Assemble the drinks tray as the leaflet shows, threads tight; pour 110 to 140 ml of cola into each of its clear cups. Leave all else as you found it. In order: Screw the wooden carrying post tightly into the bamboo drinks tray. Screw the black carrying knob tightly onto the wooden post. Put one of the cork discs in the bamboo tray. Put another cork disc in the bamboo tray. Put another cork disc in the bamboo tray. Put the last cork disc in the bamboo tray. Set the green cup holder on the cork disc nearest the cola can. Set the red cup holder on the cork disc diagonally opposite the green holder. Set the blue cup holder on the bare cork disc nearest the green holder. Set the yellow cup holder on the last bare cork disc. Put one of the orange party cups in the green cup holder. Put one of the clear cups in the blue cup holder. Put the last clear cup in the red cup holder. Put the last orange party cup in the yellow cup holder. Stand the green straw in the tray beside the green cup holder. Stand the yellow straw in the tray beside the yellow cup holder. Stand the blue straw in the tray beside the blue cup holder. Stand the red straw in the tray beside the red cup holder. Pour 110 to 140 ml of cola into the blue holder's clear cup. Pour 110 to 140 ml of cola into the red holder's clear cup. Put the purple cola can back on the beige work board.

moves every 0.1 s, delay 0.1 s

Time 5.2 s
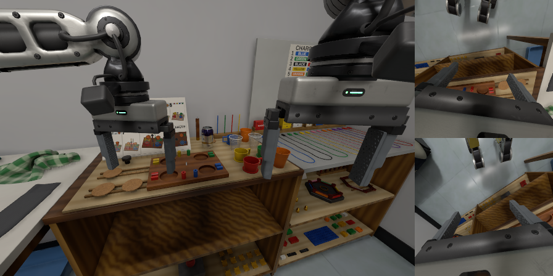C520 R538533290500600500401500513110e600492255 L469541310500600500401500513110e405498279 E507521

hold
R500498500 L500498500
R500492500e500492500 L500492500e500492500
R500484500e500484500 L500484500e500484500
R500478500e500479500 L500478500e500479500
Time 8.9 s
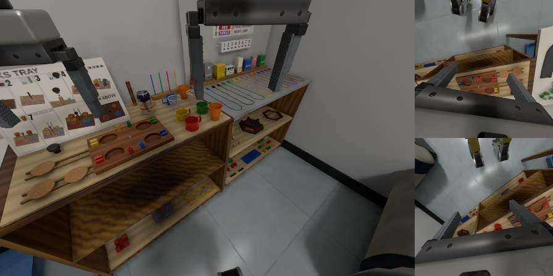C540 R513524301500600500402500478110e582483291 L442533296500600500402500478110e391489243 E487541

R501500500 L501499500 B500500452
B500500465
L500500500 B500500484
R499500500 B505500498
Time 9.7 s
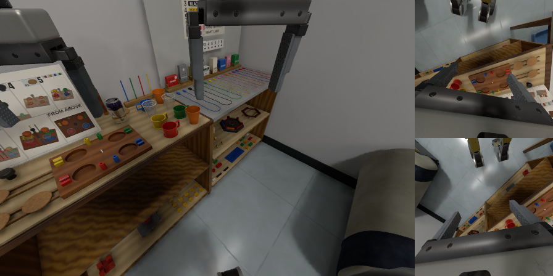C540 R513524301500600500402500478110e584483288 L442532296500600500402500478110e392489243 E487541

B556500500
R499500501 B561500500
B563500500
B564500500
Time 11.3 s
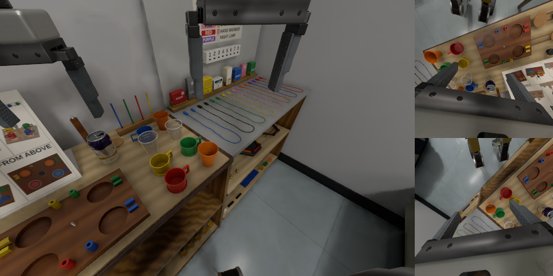C540 R513524301500600500402500478110e584483289 L442532296500600500402500478110e392489246 E487541

B501500537
L499500499 B501500544
B500500550
R499500500 B500500556
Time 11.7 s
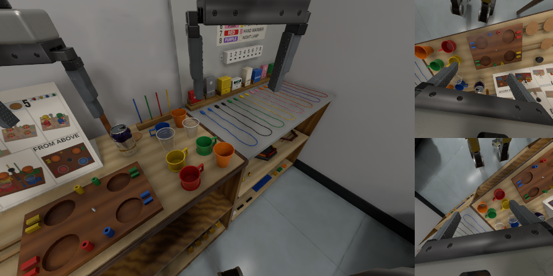C540 R513524301500600500402500478110e584483288 L442532296500600500402500478110e392489247 E487541

B500500562
B500500567
B500500571
B500500574
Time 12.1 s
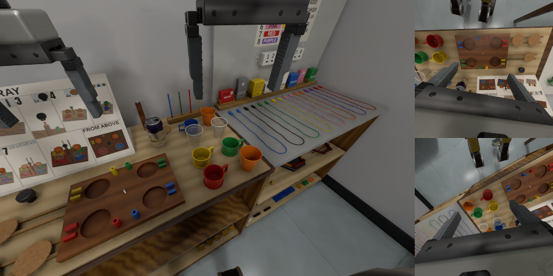C540 R513524301500600500402500478110e585483287 L442532296500600500402500478110e393489248 E487541

B500500577
B500500580
B500500582
B500500583
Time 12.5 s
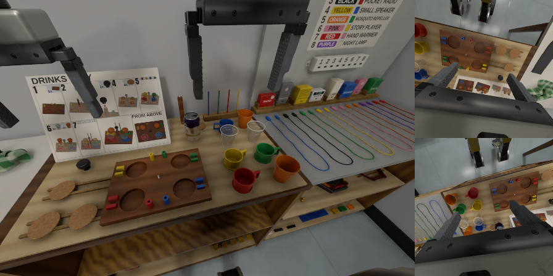C540 R513524301500600500402500478110e585483287 L442532296500600500402500478110e393489248 E487541

B500500582
B500500582
B500500581
B500500579
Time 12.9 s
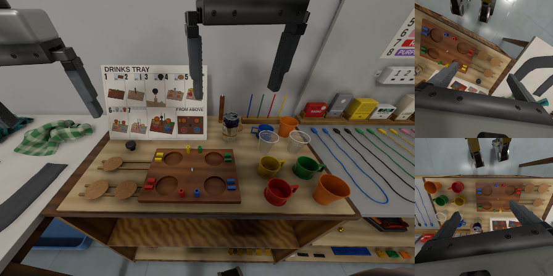C540 R513524301500600500402500478110e585483287 L442532296500600500402500478110e393489248 E487541

B500500576
B500500573
B500500569
B500500564
